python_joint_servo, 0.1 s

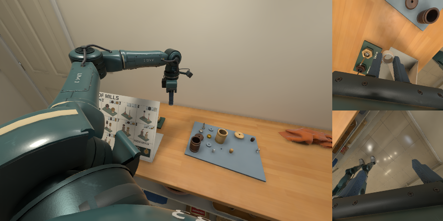R joints 134 4 110 77 41 83 110, 390 -546 1254, 0 0 -100, 0 -100 0, 110. L joints 118 66 -120 87 -78 86 -28, 470 433 1109, 0 -1 -100, -71 -71 1, 27. Torso joints 500. Base. Head 47 37. Camera 89 64 1442, 55 58 -60, 73 -68 0
right.servo_j([2.345, 0.068, 1.915, 1.352, 0.724, 1.443, 1.920])
right.gripper.move(0.110)
left.servo_j([2.055, 1.160, -2.091, 1.520, -1.370, 1.509, -0.481])
left.gripper.move(0.027)
torso.move(0.500)
base.move(0.000, 0.000, 0.000)
head.move(0.819, 0.645)

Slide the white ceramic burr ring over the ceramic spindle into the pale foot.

left.servo_j([2.081, 1.217, -2.070, 1.409, -1.394, 1.584, -0.634])
left.gripper.move(0.022)
head.move(0.817, 0.645)
